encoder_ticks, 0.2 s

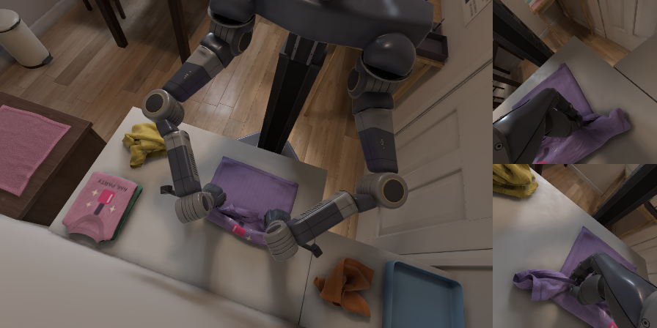R joints 16 70 -82 56 86 -104 -137, 501 -115 819, 21 -1 -98, -98 4 -21, 1, tips 16 40 123, 21 57 125, 4 56 125, -13 52 122, -27 54 109. L joints 21 71 -85 60 87 -103 -138, 495 143 819, 22 1 -98, 98 3 22, 0, tips 15 -39 126, 21 -50 126, 4 -51 126, -13 -47 122, -28 -49 109. Torso joints 548. Base. Camera 657 34 1615, -41 -9 -91, -37 92 7
2230,2847,1117,2684,3021,866,489,1,16,40,123,21,57,125,4,56,125,-13,52,122,-27,54,109,2291,2859,1076,2733,3042,875,474,0,15,-39,126,21,-50,126,4,-51,126,-13,-47,122,-28,-49,109,548,0,0,2048

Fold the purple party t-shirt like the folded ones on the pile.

2248,2861,1127,2725,3013,865,508,0,16,48,120,21,52,123,4,54,124,-13,51,121,-27,54,109,2304,2875,1088,2768,3035,874,494,0,16,-56,120,20,-42,123,4,-47,124,-13,-48,122,-28,-50,109,548,0,0,2048
